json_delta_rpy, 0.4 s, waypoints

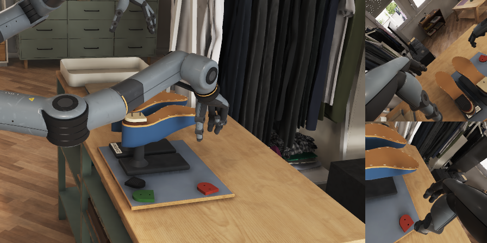R 738 -134 187, -1 0 -100, 72 69 -1, 60, tips 17 9 124, 27 85 124, 6 85 124, -13 40 66. L 579 170 402, 0 0 -100, -100 0 0, 96, tips 17 13 122, 29 -106 123, 6 -107 125, -18 -107 121. Camera 287 -1422 729, 26 90 -36, 96 -26 7

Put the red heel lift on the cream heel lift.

{"right": {"position": {"x": 14.2, "y": -12.0, "z": -118.8}, "rotation": {"roll": -0.1, "pitch": -0.5, "yaw": -22.2}, "thumb": {"thumb_x": 0.1, "thumb_y": -0.7, "thumb_z": 0.0}, "index": {"index_x": -0.4, "index_y": 0.2, "index_z": 0.0}, "middle": {"middle_x": 0.0, "middle_y": 0.2, "middle_z": 0.0}, "ring": {"ring_x": -0.1, "ring_y": 0.0, "ring_z": 0.1}}, "left": {"position": {"x": -0.2, "y": 0.0, "z": 0.1}}}
